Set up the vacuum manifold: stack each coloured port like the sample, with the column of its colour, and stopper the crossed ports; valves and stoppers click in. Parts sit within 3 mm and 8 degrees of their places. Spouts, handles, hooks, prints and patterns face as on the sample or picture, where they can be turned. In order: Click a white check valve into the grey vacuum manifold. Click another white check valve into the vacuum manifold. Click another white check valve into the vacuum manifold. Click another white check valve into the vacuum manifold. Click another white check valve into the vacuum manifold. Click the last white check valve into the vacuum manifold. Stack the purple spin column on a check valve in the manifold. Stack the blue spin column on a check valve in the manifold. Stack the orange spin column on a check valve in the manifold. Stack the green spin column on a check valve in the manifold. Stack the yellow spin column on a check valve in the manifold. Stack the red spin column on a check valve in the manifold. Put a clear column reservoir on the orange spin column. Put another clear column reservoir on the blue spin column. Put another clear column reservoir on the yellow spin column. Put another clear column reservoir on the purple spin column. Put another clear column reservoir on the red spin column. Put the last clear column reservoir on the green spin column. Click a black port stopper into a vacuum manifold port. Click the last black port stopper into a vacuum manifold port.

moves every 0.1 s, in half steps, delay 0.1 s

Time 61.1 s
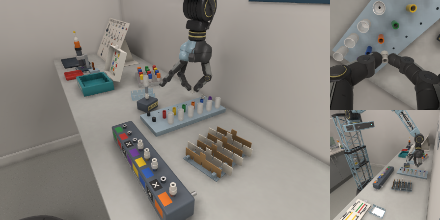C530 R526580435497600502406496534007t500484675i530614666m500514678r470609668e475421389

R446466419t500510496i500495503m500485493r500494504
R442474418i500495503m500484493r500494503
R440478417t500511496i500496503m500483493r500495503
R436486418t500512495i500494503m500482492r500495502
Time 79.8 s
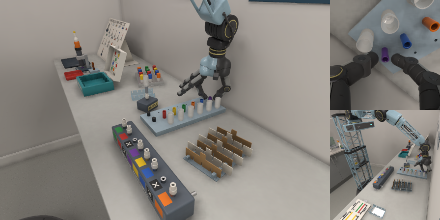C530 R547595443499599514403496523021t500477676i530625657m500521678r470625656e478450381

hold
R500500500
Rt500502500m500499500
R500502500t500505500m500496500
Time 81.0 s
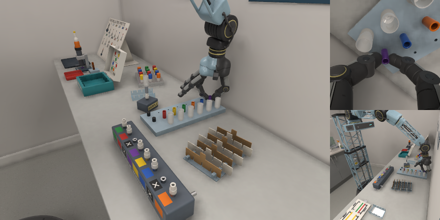C530 R547594444499599514403496523007t500484675i530619662m500515677r470619662e478450381

R488448483i500492506r500492506
R474446465i500492506r500492505
R460444447t500516493i500492505r500492505
R445444429i500492505r500492505
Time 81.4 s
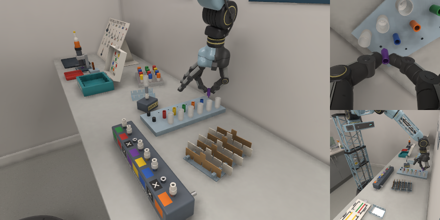C530 R543583439500599514403496523007t500484675i530611668m500515677r470609668e480436377

R436450418r500492505
R431460413i500494503r500492505
R429466412
R427472410
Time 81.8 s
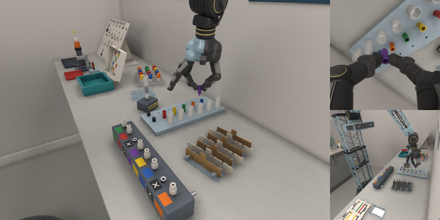C530 R530574422500599514403497523007t500484675i530602673m500515677r470600674e480414366

R426476408i500496502m500474487
R426480408i500496502
R428484408
R428488408
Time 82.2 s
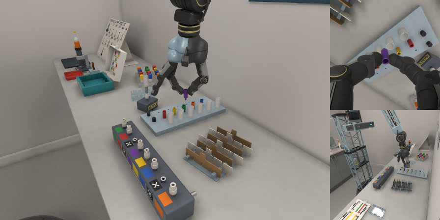C530 R515569403500599514403497523007t500484675i530598675m500515677r470598675e478399356

R427490410501500502500i500498501
R426492408
R426496408
R426500408
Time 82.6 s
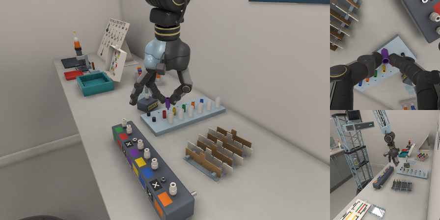C530 R500567384500599515403496523007t500484675i530596676m500515677r470598675e475390345

R427506412
R435510420
R448514434
R465518456
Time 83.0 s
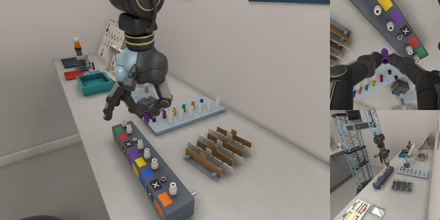C530 R486568366500599515403496523007t500484675i530596676m500515677r470598675e473387337

R480520474
R490514489
hold
R500500500
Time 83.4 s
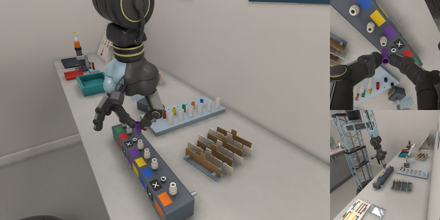C530 R482572361499599515403496523007t500484675i530596676m500515677r470598675e474389335

hold
hold
hold
R502510500499500504500i500499500m500473486
R504520501498500508500
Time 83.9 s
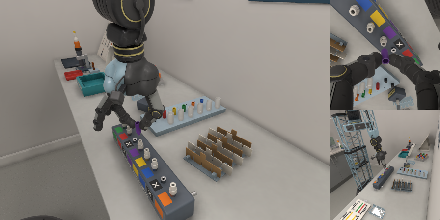C530 R482572361499599515403496523007t500484675i530596676m500515677r470598675e474389336

R504524499
R502520500t500517493m500472486
R500516500t500517492
R500514502
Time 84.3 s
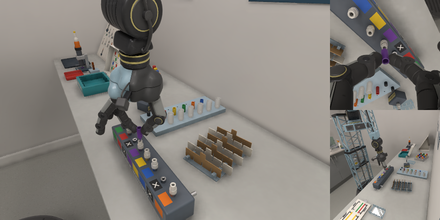C530 R483576361496599514403492523007t500484675i530594676m500515677r470598675e476394333

R500514500
R498516500
R498516500t500517492m500471485
R498518500t500518492m500470484
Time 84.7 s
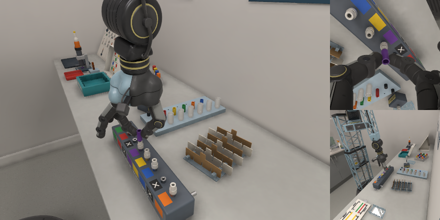C530 R482578361496599514403493523007t500485675i530594676m500515677r470598675e477396334

Rm500469484
Rt500519492m500468483
Rt500521490m500465481
hold
Rt500516493m500473487
R500506502t500505498m500490497
R500502502t500499500m500500501
Rm500501500
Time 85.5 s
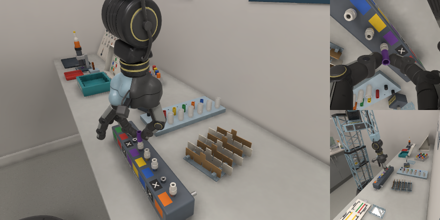C530 R482579361496599514403493523008t500484675i530594676m500515677r470598675e477397334

R500502500t500499500
Rt500499500m500500499
R500498500t500497500m500502499
R500484502
R501468504
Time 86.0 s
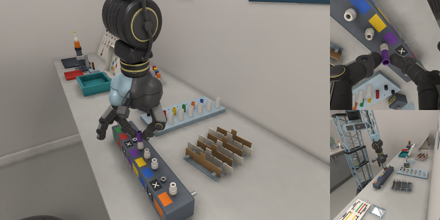C530 R482579361496599514403493523012t500482675i530594676m500518677r470598675e477397334

R510464517t500498500i500510495m500501500r500509495
R523472532498500501500t500497501i500517491m500501501r500515491
R540486553498498501500i500520488m500502501r500515490e502496542
R552496573496496501500i500516489r500513491e507504557
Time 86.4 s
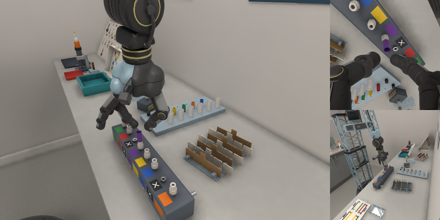C530 R485573364496599514403492523016t500480675i530603672m500519677r470605671e475392335

R559502585494494499500i500514490r500513490e508514566
R563506588494492499500t500499500i500510492r500510492e509522574
R564510590494492499500e508526576
R566512592492492500500t500499500r500503497
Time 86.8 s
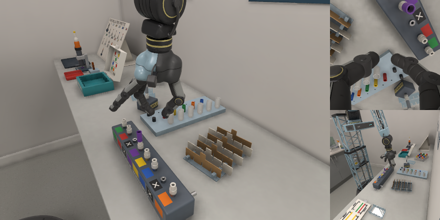C530 R496573381495599510402493519019t500478676i530622660m500520677r470622660e477394347

R566512592490492498500
R564512592492490498500i500501499
R564512592492490498500
R564514590492492498500
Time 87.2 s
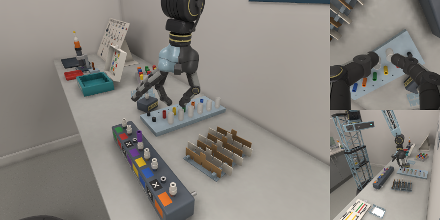C530 R510576400494600504401494514020t500477676i530624657m500521677r470624657e478402362

R566514590492492498500
R566514592492492498500
R564516592492492498500
R563518588494492499500
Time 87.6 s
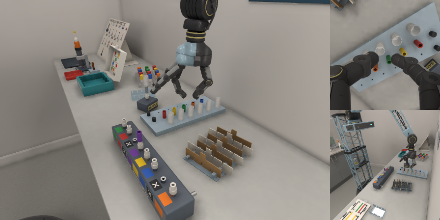C530 R523578419494600498400494508020t500477676i530625657m500521677r470624657e478414375

R557520580495494497500
R547520567497496497500
R532522547
R519522525
